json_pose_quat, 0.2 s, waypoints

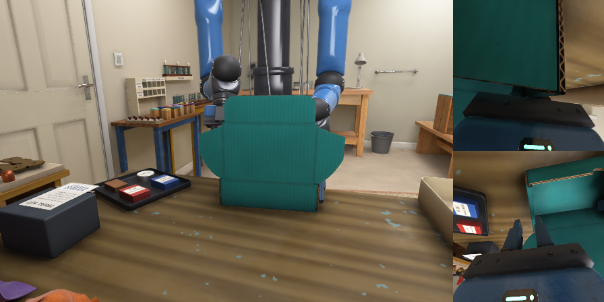R 485 -59 100, 36 4 -93, -10 99 0, 28. L 518 165 26, 64 4 -77, -6 100 0, 13. Base. Camera 1119 135 288, -93 -27 -26, -27 96 -2
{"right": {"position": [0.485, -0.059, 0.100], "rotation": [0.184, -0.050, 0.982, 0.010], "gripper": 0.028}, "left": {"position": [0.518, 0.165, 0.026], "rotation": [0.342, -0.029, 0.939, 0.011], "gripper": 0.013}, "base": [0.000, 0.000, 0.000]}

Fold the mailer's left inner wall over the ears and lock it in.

{"right": {"position": [0.484, -0.091, 0.100], "rotation": [0.133, -0.007, 0.991, 0.007], "gripper": 0.060}, "left": {"position": [0.535, 0.139, 0.026], "rotation": [0.348, 0.012, 0.937, -0.003], "gripper": 0.007}, "base": [0.000, 0.000, -0.001]}
